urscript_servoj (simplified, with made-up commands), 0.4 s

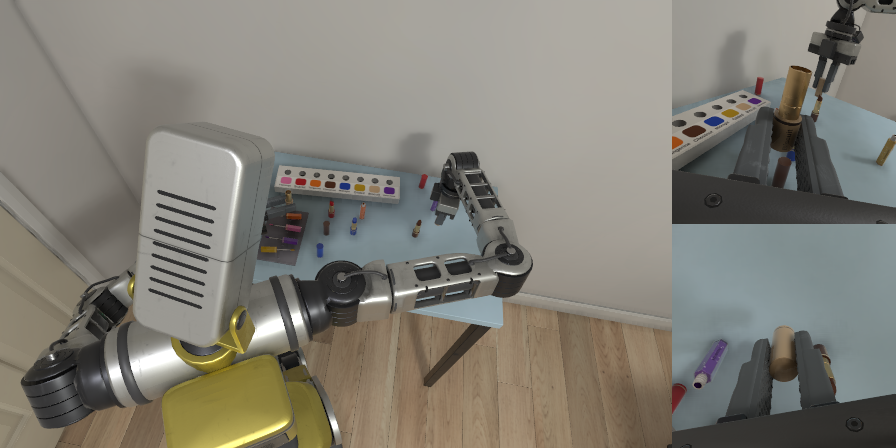R joints 85 104 -95 90 -89 81 114, 268 -605 77, 0 0 -100, -79 62 0, 18. L joints 46 7 -68 86 -61 26 -73, 393 -223 149, -2 -100 0, -100 2 0, 18. Torso joints 354. Base. Camera -216 -89 999, 50 -22 -84, -35 -94 3
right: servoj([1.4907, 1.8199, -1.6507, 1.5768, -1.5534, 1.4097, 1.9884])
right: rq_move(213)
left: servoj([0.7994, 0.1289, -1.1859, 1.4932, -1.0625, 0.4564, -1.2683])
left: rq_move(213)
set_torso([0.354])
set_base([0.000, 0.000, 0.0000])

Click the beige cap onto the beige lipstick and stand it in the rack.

right: servoj([1.5323, 1.7787, -1.4603, 1.8358, -1.5428, 1.6423, 1.9743])
right: rq_move(255)
left: servoj([0.7980, 0.1283, -1.1853, 1.4922, -1.0622, 0.4570, -1.2697])
left: rq_move(255)
set_base([0.000, 0.000, -0.0004])
